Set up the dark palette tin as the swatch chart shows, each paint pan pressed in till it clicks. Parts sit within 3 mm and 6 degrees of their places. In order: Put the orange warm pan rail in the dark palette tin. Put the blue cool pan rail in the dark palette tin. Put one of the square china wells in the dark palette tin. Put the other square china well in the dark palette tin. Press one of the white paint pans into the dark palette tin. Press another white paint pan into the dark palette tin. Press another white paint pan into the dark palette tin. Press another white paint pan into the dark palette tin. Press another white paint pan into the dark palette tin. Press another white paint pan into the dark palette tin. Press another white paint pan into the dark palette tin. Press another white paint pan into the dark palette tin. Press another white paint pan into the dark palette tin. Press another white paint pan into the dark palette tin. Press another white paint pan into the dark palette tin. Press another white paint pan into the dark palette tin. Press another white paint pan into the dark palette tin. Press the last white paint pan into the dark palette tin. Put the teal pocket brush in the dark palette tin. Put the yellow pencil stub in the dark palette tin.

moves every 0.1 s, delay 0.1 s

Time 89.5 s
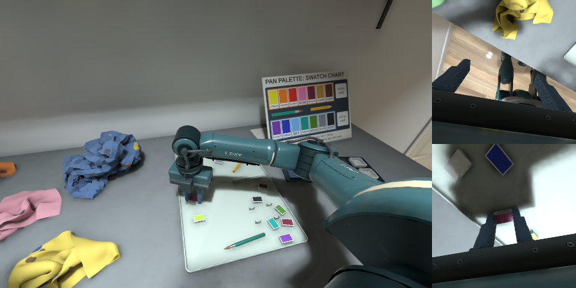C536 R484617341500600500596500474029e558571333 L422552259499600500587501549110e387494193 E470536

R512477505500504500500
R524477510500507500500
R540485515500512500500
R553494520500516500500
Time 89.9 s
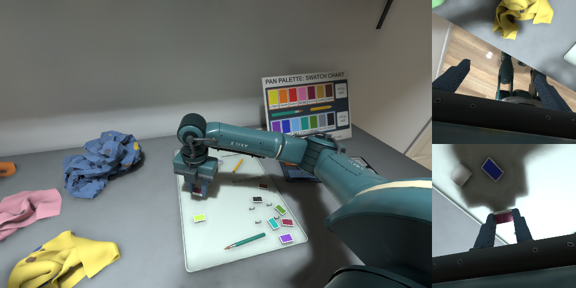C536 R491608344500600500594501467029e567566332 L422552259499600500587501549110e387494193 E470536

R559499522499519500500
R560500523499520500500
R560500523500521499500
R559500523500522499500
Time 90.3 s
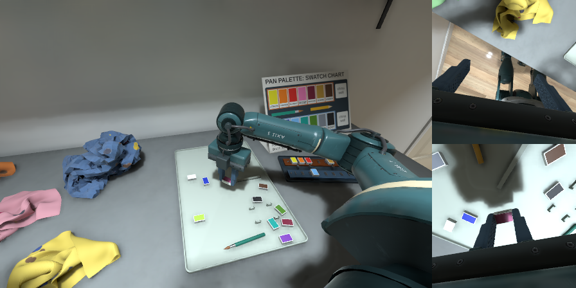C536 R516607353499600500581500441029e588561324 L422552259499600500587501549110e387494193 E470536

R559500523500522500500
R559501523500522500500
R560500523500522499500
R560500523500522499500
